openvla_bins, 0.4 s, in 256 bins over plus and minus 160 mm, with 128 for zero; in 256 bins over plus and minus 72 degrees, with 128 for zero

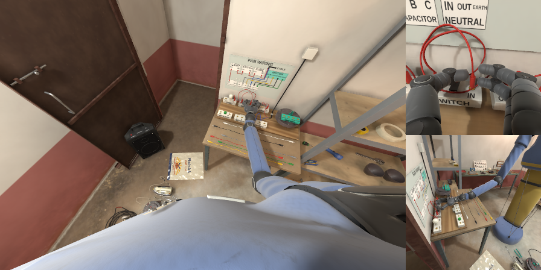R 441 -308 1226, 28 -71 65, 96 24 -14, 17, tips 0 -20 159, 15 19 160, -15 19 161. Base. Camera 1735, 0 -53 -85

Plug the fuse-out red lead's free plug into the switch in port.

126 134 130 128 128 127 28 128 128 128 128 128 128 128 128 128 128 128 128
